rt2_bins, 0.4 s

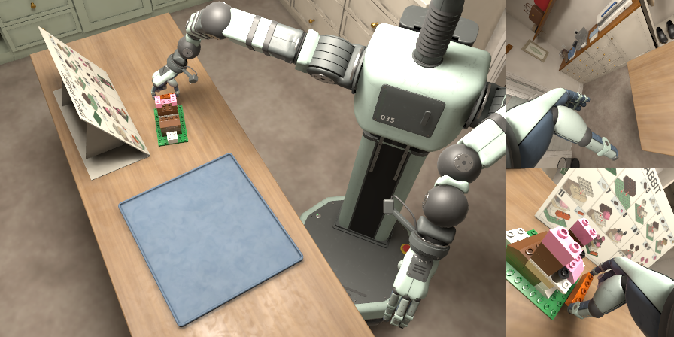R 67 -735 69, 0 1 -100, 58 -81 -1, 39, tips 13 5 105, 12 75 106, 5 38 53, -8 35 48. L 571 91 390, 0 0 -100, -100 0 0, 81, tips 13 10 103, 18 -89 104, 3 -89 105, -11 -90 102. Base. Camera 996 -12 1280, -53 -23 -82, -41 91 0

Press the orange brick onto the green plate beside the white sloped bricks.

0 128 128 112 128 128 129 180 128 128 128 128 128 128 128 128 128 128 128 128 128 128 128 128 128 128 0 128 128 128 128 128 128 128 128 128 128 128 128 128 128 128
